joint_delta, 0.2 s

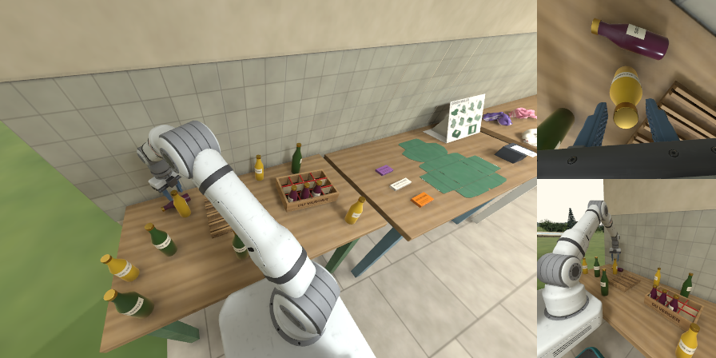R joints -28 47 75 0 57 -9, 637 305 157, 0 0 -100, 61 -80 0, 46. Torso joints 536. Base. Camera -1 119 769, 65 -27 -71, -39 -92 0

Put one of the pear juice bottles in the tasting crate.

R500501499500500500460
